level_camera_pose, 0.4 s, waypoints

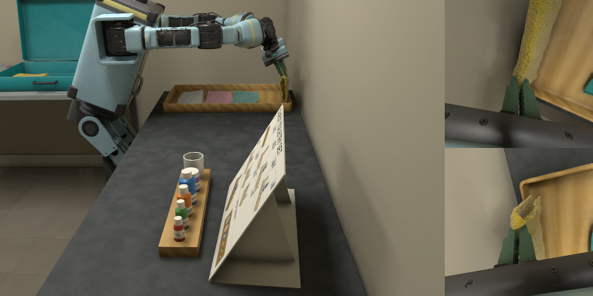R 262 470 1872, 42 91 -2, -91 42 6, 4. L 278 469 2061, 43 90 -4, -90 44 7, 4. Base. Camera 624, -1 40 92, 100 2 0
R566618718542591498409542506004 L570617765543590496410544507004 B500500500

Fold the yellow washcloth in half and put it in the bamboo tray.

R564623718542591498410542506003 L568622765543590496410543507001
